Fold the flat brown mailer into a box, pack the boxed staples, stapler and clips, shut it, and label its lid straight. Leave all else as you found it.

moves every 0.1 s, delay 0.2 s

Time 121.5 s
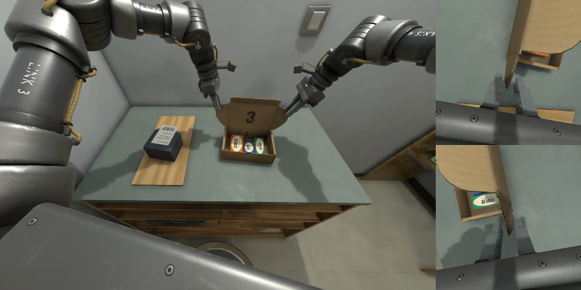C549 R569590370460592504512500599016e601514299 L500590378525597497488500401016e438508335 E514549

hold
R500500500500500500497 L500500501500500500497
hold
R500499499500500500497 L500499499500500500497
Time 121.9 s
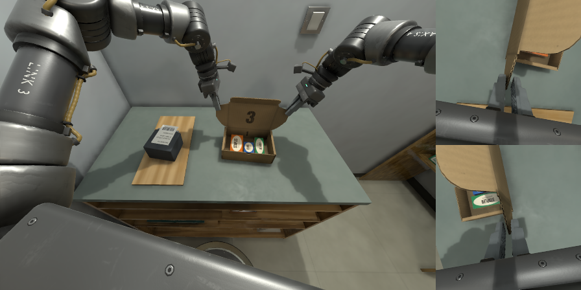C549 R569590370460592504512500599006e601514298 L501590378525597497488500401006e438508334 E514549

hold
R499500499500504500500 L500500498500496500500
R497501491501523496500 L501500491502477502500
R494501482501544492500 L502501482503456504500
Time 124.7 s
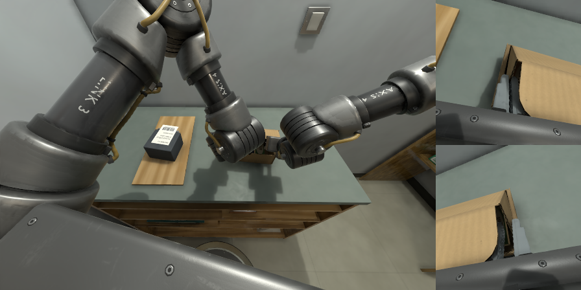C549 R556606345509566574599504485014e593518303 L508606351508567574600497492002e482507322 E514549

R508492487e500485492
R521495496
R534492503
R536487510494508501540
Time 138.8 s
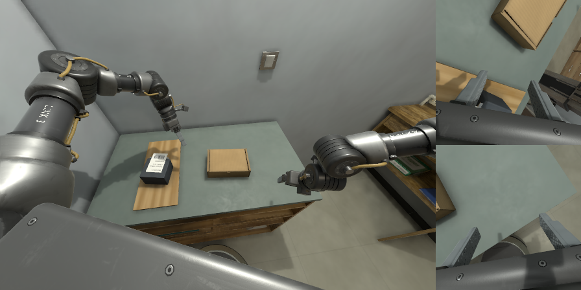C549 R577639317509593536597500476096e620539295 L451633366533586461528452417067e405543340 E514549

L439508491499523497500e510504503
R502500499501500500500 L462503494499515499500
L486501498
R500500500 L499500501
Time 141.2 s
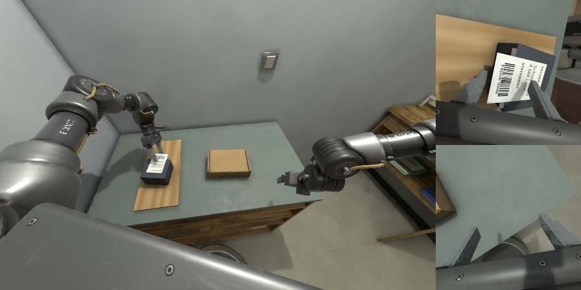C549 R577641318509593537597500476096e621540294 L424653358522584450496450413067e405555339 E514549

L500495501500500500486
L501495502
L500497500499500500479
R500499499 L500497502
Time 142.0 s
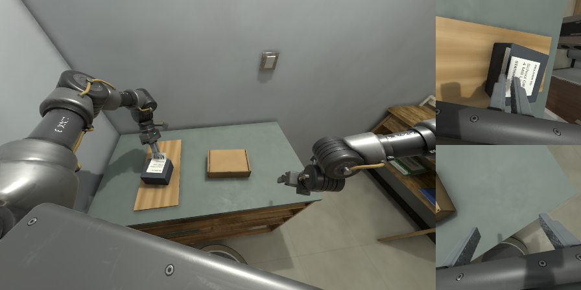C549 R577641318509593537597500476096e621540295 L424649359522584450496450414003e406553340 E514549

L500504506
hold
hold
hold
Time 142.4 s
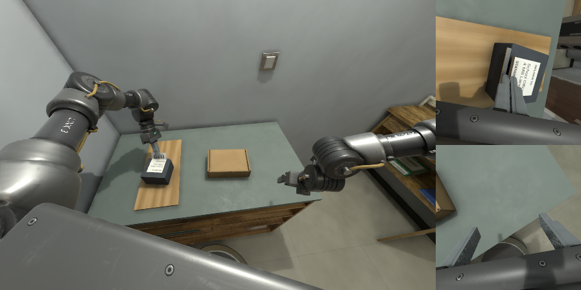C549 R577640318509592537597500476096e621540295 L424649360522583449496449414000e409554341 E514549

L500500504
L500496502
L500490499
L499485493
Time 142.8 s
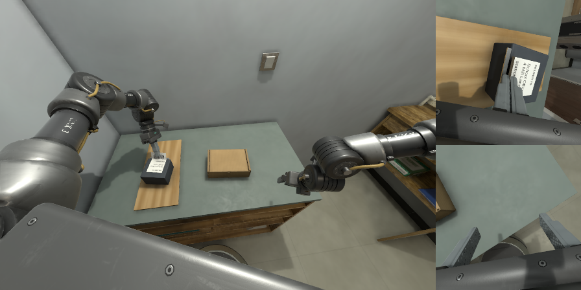C549 R577641318509593537597500476096e621540295 L424649360522583449496449414000e409554341 E514549

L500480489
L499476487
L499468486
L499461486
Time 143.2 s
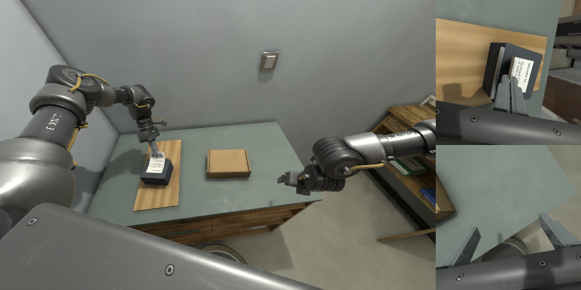C549 R577641318509593537597500476096e621540294 L424643357522584450496450413000e401546337 E514549

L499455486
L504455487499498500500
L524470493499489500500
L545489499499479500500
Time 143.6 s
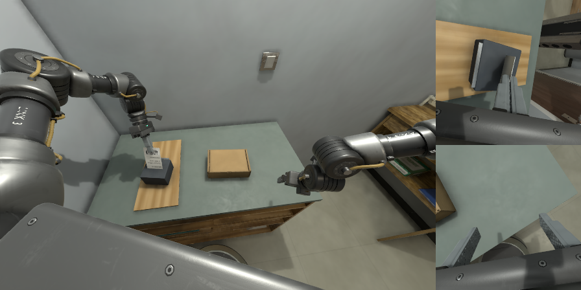C549 R577641318509593537597500476096e621540294 L423629352522584451496450413000e393537332 E514549

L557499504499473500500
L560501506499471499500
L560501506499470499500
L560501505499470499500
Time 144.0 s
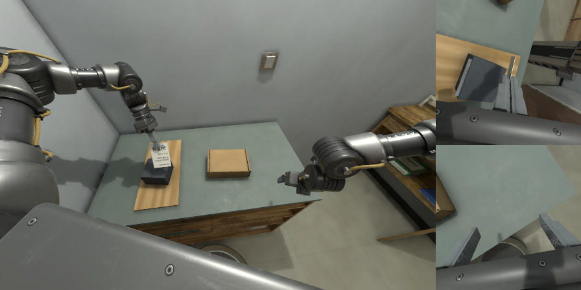C549 R577641318509593537597500476096e621540295 L438621351533584457517450415000e387537329 E514549

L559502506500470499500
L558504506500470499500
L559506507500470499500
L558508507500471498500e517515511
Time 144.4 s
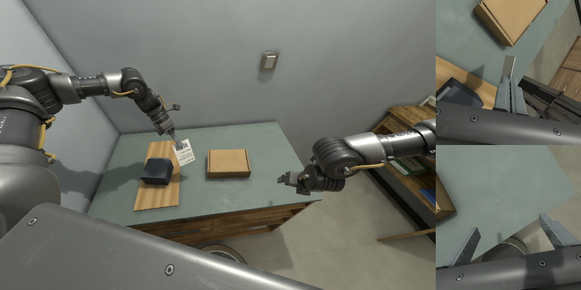C549 R577640318509593537597500476096e621540295 L462621353548584473550449430000e386545329 E514549

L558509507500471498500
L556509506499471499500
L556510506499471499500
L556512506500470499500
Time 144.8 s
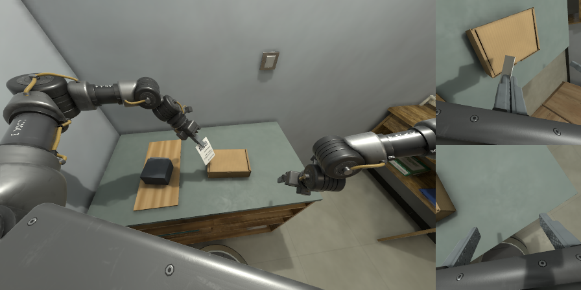C549 R577640318509593537597500476096e621540294 L486624356555583495573449455000e393551333 E514549

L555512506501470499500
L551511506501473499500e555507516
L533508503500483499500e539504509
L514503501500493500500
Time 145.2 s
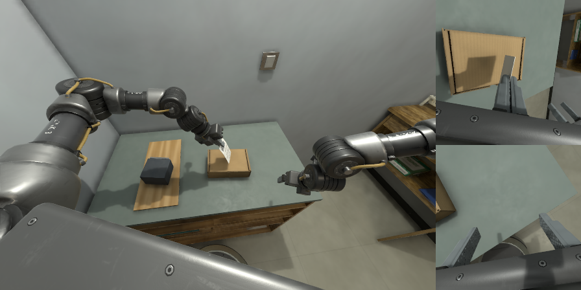C549 R577640318509593537597500476096e621540294 L511628359553582520585447493000e416557342 E514549

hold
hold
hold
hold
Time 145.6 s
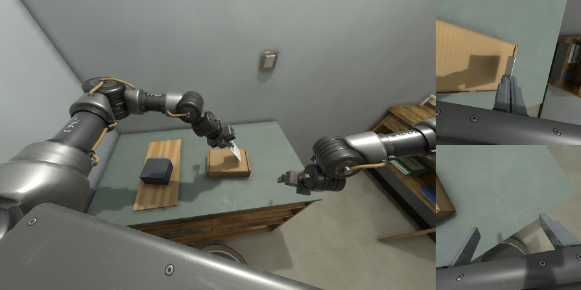C549 R577640318509593537597500476096e620540294 L516629360551582525585447502000e420557343 E514549

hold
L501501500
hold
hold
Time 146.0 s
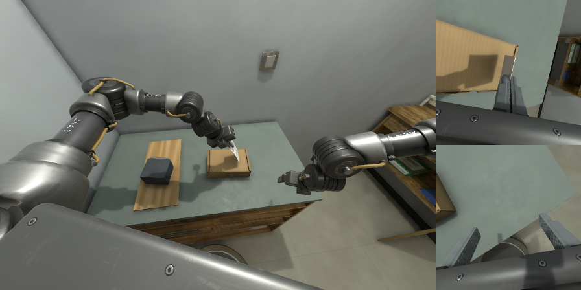C549 R577640318509593537597500476096e621540294 L516629360551582525585447502000e421557343 E514549

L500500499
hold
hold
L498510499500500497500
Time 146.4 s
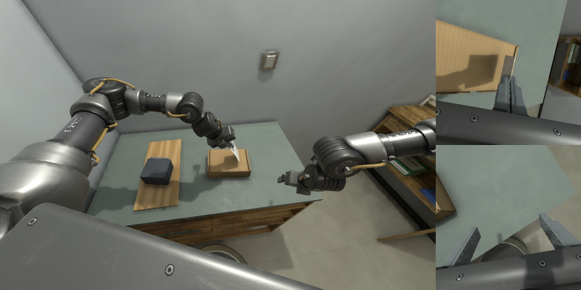C549 R577640318509593537597500476096e621540294 L517630360551582525585447502000e421558343 E514549

L494520499500500494500
L488525499500500493500
L486523500501500492500
L484522499501500491500
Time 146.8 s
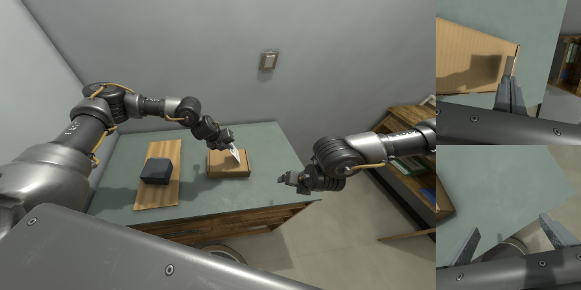C549 R577640318509593537597500476096e620540295 L515634360554581525583444502000e417562342 E514549

L484522499500500490500
L485523499500500491500
L487523500500500492500
L490521500500500492500
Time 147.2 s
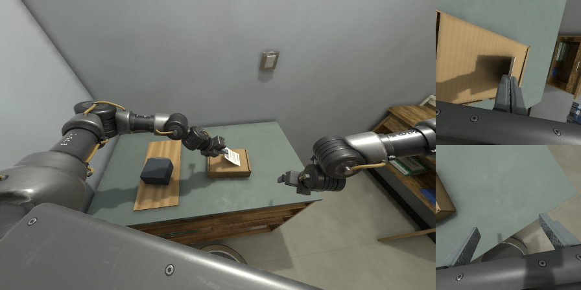C549 R577640318509593537597500476096e621540294 L510643359563573525575434502000e406574336 E514549

L492518500500500493500
L495515499501500494500
L497512499501500495500
L498506500500500497500
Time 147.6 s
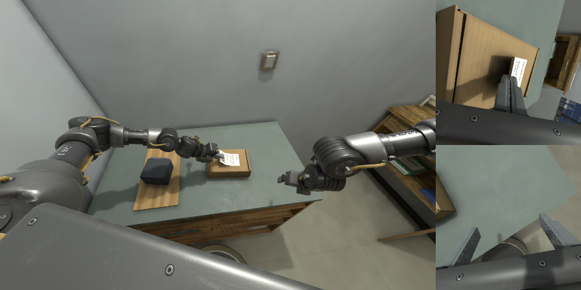C549 R577640318509593537597500476096e621540294 L505653359571565525567426502000e398584329 E514549

L500501500500499499516
L502499500
L505496500499500500500
hold
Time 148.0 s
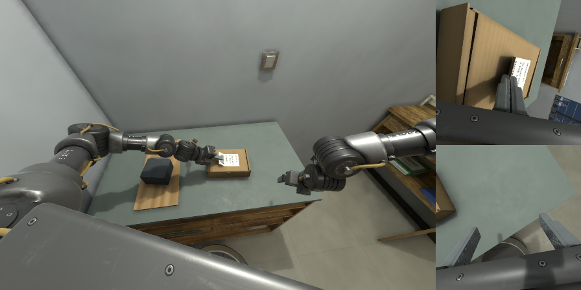C549 R577640318509593537597500476096e621540295 L505655359574562526564423501000e397586328 E514549

L501498500
L494499500e496495500
L487499500
L481498499
